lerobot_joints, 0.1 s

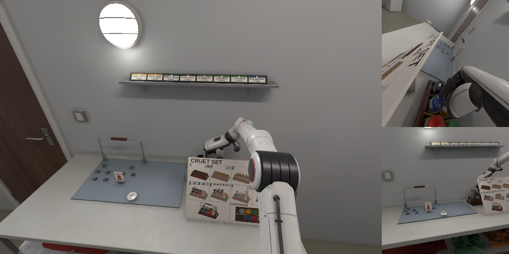R joints 3 48 61 17 81 -118, 766 101 131, 3 0 -100, 22 98 1, 3, tips 21 54 176, 33 77 177, 9 81 178, -15 61 79, -31 59 72. Torso joints 572. Base. Camera 33 164 785, 87 7 -49, 8 -100 0
{"j1.pos": 2.9, "j2.pos": 48.0, "j3.pos": 60.9, "j4.pos": 17.0, "j5.pos": 80.5, "j6.pos": -118.3, "grip.pos": 2, "thumb_x.pos": 21.2, "thumb_y.pos": 54.0, "thumb_z.pos": 176.2, "index_x.pos": 33.4, "index_y.pos": 76.8, "index_z.pos": 177.3, "middle_x.pos": 8.8, "middle_y.pos": 80.6, "middle_z.pos": 178.0, "ring_x.pos": -14.7, "ring_y.pos": 61.3, "ring_z.pos": 79.3, "little_x.pos": -31.2, "little_y.pos": 59.1, "little_z.pos": 72.3, "t1.pos": 571.9, "forward.pos": 0.0, "left.pos": 0.0, "turn_left.pos": 0.0}

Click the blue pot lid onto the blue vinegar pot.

{"j1.pos": 2.9, "j2.pos": 48.3, "j3.pos": 60.9, "j4.pos": 17.1, "j5.pos": 80.4, "j6.pos": -118.4, "grip.pos": 0, "thumb_x.pos": 19.4, "thumb_y.pos": 61.6, "thumb_z.pos": 174.2, "index_x.pos": 32.7, "index_y.pos": 74.6, "index_z.pos": 176.5, "middle_x.pos": 8.6, "middle_y.pos": 73.5, "middle_z.pos": 174.2, "ring_x.pos": -15.0, "ring_y.pos": 61.8, "ring_z.pos": 78.7, "little_x.pos": -30.5, "little_y.pos": 59.0, "little_z.pos": 72.4, "t1.pos": 571.9, "forward.pos": 0.0, "left.pos": 0.1, "turn_left.pos": 0.0}
